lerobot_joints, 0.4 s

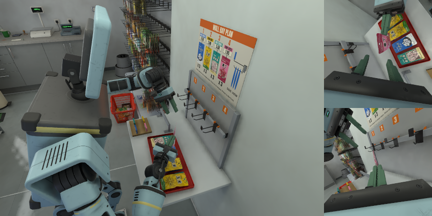R joints 36 39 -48 128 -12 -16 -127, 444 -35 1012, 67 74 7, 74 -66 -6, 1. L joints 91 32 -51 118 75 -91 116, 469 63 1115, 31 -46 -83, -55 63 -55, 50. Torso joints 463. Base. Camera 207 -622 1674, 24 77 -59, 96 -29 0
{"right_j1.pos": 35.6, "right_j2.pos": 38.8, "right_j3.pos": -48.2, "right_j4.pos": 127.5, "right_j5.pos": -11.9, "right_j6.pos": -16.0, "right_j7.pos": -127.4, "right_grip.pos": 1, "left_j1.pos": 90.9, "left_j2.pos": 32.1, "left_j3.pos": -51.4, "left_j4.pos": 117.8, "left_j5.pos": 75.2, "left_j6.pos": -90.8, "left_j7.pos": 116.0, "left_grip.pos": 46, "t1.pos": 462.6, "forward.pos": 0.0, "left.pos": 0.0, "turn_left.pos": 0.0}

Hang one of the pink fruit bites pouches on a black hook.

{"right_j1.pos": 34.9, "right_j2.pos": 38.5, "right_j3.pos": -47.7, "right_j4.pos": 127.2, "right_j5.pos": -12.2, "right_j6.pos": -15.3, "right_j7.pos": -127.3, "right_grip.pos": 0, "left_j1.pos": 89.2, "left_j2.pos": 28.8, "left_j3.pos": -51.2, "left_j4.pos": 116.6, "left_j5.pos": 73.5, "left_j6.pos": -89.6, "left_j7.pos": 135.8, "left_grip.pos": 46, "t1.pos": 463.0, "forward.pos": 0.1, "left.pos": 0.0, "turn_left.pos": 0.0}
